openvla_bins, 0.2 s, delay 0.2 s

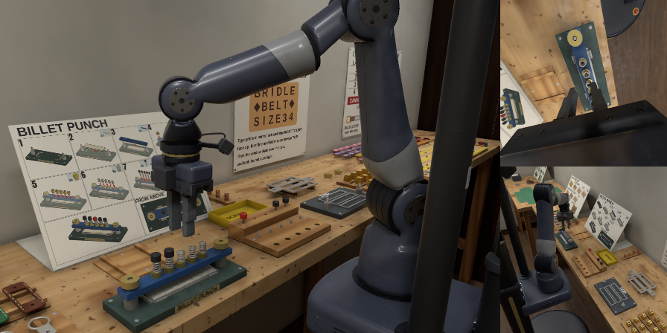R -120 105 737, -3 97 25, 74 19 -65, 27. Base. Camera 413, 3 -97 -26

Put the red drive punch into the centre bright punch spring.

144 123 163 129 127 127 63 128 128 128
